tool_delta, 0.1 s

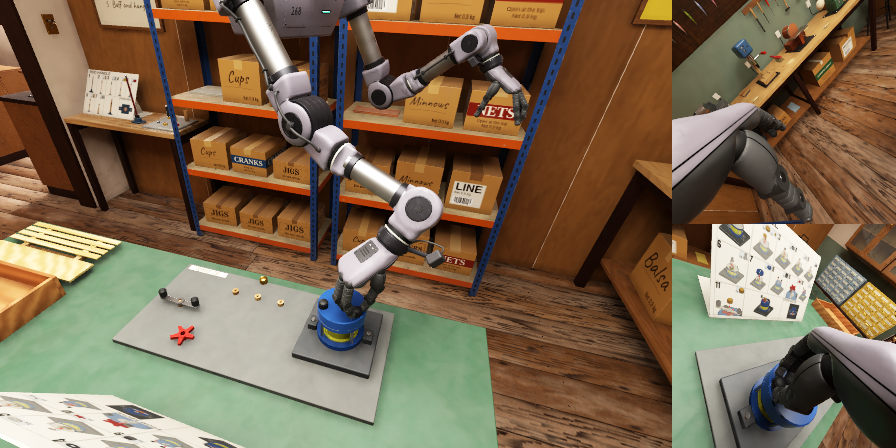R 60 482 448, -4 100 -2, -93 -4 -35, 12, tips 13 33 124, 22 61 125, 5 58 125, -12 43 56, -28 40 51. L 495 259 1014, 0 100 0, -83 0 55, 96, tips 15 12 123, 26 -105 124, 5 -106 125, -16 -106 122, -40 -102 103. Base. Camera 612, 2 55 84, 100 -4 0

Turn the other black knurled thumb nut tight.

R501500498499499492501t500499500i500500500m500500500r500500500l500499500 L500500500500500500500 B500500500
